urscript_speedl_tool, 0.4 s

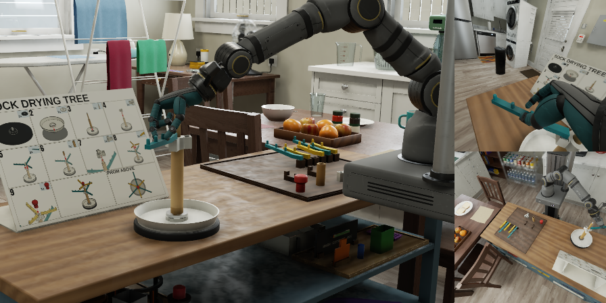R -125 267 1376, -20 83 -52, -95 -3 31, 4, tips 12 28 104, 13 53 105, 6 37 53. Base. Camera 495, 0 21 98, 100 -2 0

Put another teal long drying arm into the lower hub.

speedl(in_tool([0.007, -0.069, -0.142, -0.30, -0.05, 0.45]), a=5)
rq_move(213)
set_thumb([0.000, -0.014, 0.000])
set_index([0.000, 0.011, 0.000])
set_middle([0.000, -0.002, 0.019])
set_base([0.000, 0.000, 0.000])
